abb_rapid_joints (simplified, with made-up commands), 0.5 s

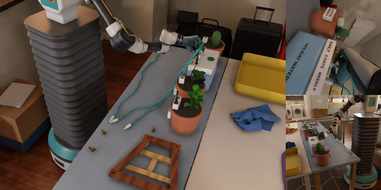R joints -14 46 77 -40 -42 33, 357 -661 963, -5 -91 -40, 99 -9 7, 5, tips 15 33 106, 19 60 109, 6 46 61, -10 44 55, -23 43 50. Torso joints 451. Base. Camera -1017 -1263 1844, 62 46 -63, 61 -80 2
MoveAbsJ [-13.6,46.0,77.2,-39.7,-42.3,32.7], v10, fine, tool0;
g_MoveTo 5.0;
Set_thumb [15.3,32.8,106.2];
Set_index [18.5,60.1,109.1];
Set_middle [6.3,45.6,61.3];
Set_ring [-10.3,43.7,55.0];
Set_little [-22.8,42.8,49.8];
Set_torso [450.9];
Set_base [0.0,0.0,0.0];

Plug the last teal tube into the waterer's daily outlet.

MoveAbsJ [-13.9,45.5,79.4,-38.9,-44.0,31.2], v20, fine, tool0;
g_MoveTo 9.5;
Set_thumb [17.2,30.2,106.8];
Set_index [17.1,64.9,107.6];
Set_middle [6.3,44.6,72.8];
Set_ring [-10.2,40.0,64.8];
Set_little [-22.2,40.7,57.1];
Set_base [0.1,0.0,0.0];
